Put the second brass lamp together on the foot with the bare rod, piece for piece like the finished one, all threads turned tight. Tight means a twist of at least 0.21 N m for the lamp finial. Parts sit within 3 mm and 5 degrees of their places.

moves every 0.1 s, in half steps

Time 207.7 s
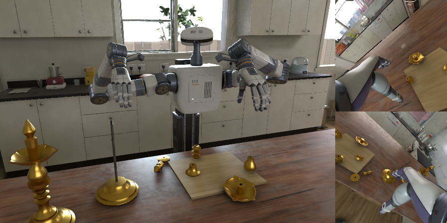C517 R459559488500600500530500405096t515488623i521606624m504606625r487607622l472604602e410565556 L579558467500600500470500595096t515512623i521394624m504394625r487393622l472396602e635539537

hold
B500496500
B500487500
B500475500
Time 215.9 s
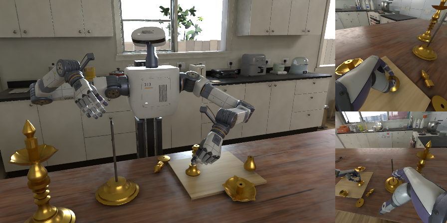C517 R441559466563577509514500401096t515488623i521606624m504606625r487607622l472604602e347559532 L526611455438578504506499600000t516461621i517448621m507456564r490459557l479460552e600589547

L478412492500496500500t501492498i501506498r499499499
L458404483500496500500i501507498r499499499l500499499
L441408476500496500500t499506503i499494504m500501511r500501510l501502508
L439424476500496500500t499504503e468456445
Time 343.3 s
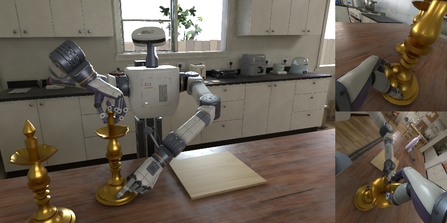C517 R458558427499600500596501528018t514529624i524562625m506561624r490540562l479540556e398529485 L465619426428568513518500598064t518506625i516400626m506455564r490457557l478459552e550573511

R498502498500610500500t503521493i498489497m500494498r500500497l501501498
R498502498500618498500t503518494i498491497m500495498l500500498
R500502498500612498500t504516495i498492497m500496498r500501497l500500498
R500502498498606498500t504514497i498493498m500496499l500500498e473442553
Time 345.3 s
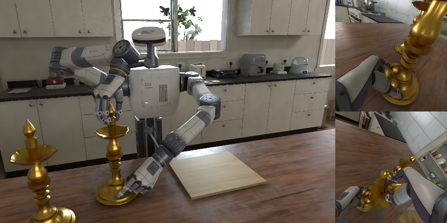C517 R458558427499600500458500409029t514524624i524569625m506568625r490542557l478541551e396519490 L465619426428568513517500598064t518506625i516400626m506455564r490457557l478459552e550573511

R498502498500382500500t501498500i500503500m500504500r500499506l501498506e413520539
R499502496500380500500e427522535
R497500496500384498500r500500502l500499503
R497500494500388498500r500500502l500500502
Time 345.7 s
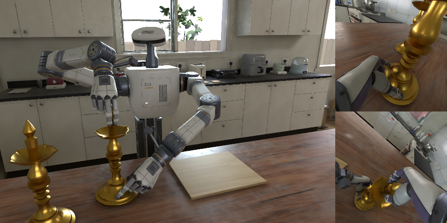C517 R458558427499600501527501404035t515522624i524572625m506572625r490540563l479539557e382523496 L465619426428568513517500598064t518506625i516400626m506455564r490457557l478459552e550573510

R497502496500392498500r500500502l500500502
R497502494502392500500r500500502e504546477
R497502494502390500500r500500502
R499504496502388500500m500500501e548516461
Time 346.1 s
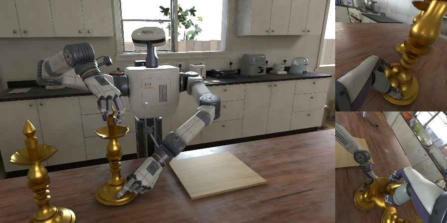C517 R457558427498600500590501456035t515522624i524572625m506572625r490540565l479539559e382531492 L465619426428568513517500598064t518506625i516400626m506455564r490457557l478459552e550573511

R500504498502386498500t500504501i500495500m500492501e570486461
R499502496502384498500m500496500
R499500496500398498500t500504500i500495500m500494500
R502502498500440500500t500505500i500495500m500496500
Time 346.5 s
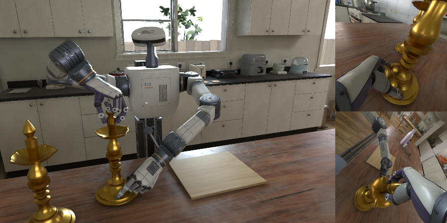C517 R458558427500600500598500522027t515525625i524568625m506567625r490540566l479539559e397530484 L465619426428568513517500598064t518506625i516400626m506455564r490457557l478459552e550573511

R500502498500476500500t501508498i500497499m500496499r500500499
Rt502521493i499491497m500491496r500500497l500500498
Rt502525491i499491496m500491495l501500497
R500502498502504502500t502526491i498489497m500489495r500500497
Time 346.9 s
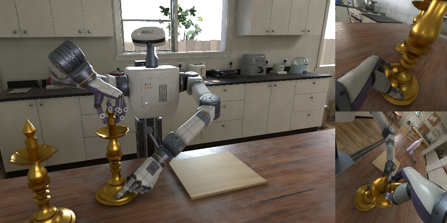C517 R457558427500600499592500539019t515529624i524563624m506563624r490540564l479539557e401531483 L465619426428568513517500598064t518507625i516400626m506455564r490457557l478459552e550573511

R500500498500538502500t502527490i498489496m500488495r500500497l501501497
R500500498500580502500r500500497
R500500498500608500500t503526491i498490497m499490496r500500497l500500498e405468561
R500500498500616498500t503523492i498492497m499491496r500500497l500500498e421450569
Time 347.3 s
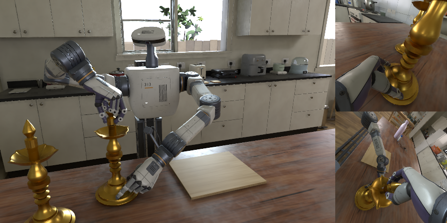C517 R457558427499600500600501496019t514529624i524563624m506563624r490540560l479540554e389528489 L465619426428568513517500598064t518506625i516400626m506455564r490457557l478459552e550573511

R500502498498614498500t503521493i499493498l500500498
R502502498498608498500t503519494m500492497r500501498l500501498
R502502498500602498500t503518494i499493498m500493497r500501498e489448541
R502500498500598500500i499494498l500501499
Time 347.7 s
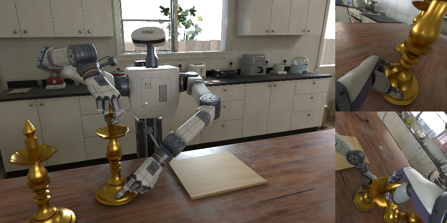C517 R457558427500600500571500429019t514529624i524563624m506563624r490541558l479540552e381517500 L465619426428568513517500598064t518506625i516400626m506455564r490457557l478459552e550574511

R502502498500598500500t503517495r500501499l500501499
R502502498498602502500t504517495e554432517
R502502498498608502500e562456495
R501502496500614502500t505518494i498492498m500491496r499501499e566488468
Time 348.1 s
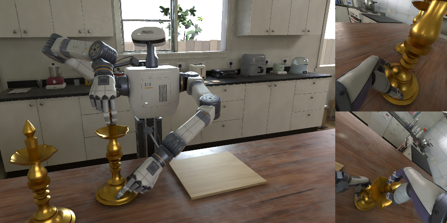C517 R457558427500600500519500402019t514530624i524564624m506564624r490542557l478541551e390505504 L465619426428568513517500598064t518506625i516400626m506455564r490457557l478459552e550574511

R501502496500614500500e570514447
R501500496500602502500t505520493i498491497m500490496r499501499e568524446
R501500496500584502500e560532447
R503500495500574502500e550560439
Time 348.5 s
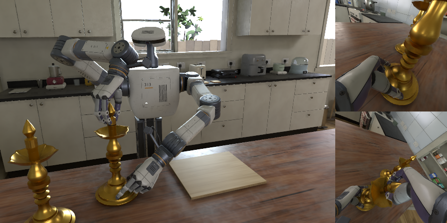C517 R457558427500600500444500417019t515530624i524564624m506564624r490543556l478542551e401509494 L465619426428568513517500598064t518506625i516400626m506455564r490457557l478459552e550573510

R501500496500558502500t502511497i499496499m500495498e536578439
R501502496502536502500t501500500i500500501m500499500e523566455
R499502496502494502500t500498500i500502500m500502500e494524489
R499502496502440502500t501496500i500504500m500504500e451490523
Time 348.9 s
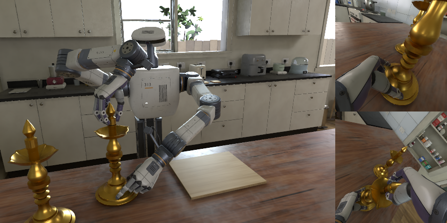C517 R458558427500600500424500435021t514529624i524565625m506565625r489543556l478542551e405520486 L465619426428568513518500598064t518506625i516400626m506455564r490457557l478459552e550573511

R498502498502400500500t501494500i500506500m500505500r500499502l500499501
R496502499502382500500t501494500m500505500r501497503l501497503e403510539
R496502499500380500500i500503500r500498506l501498505e409520538
R498500498500380500500t500499500i500502500r500499504l501499503e421520538
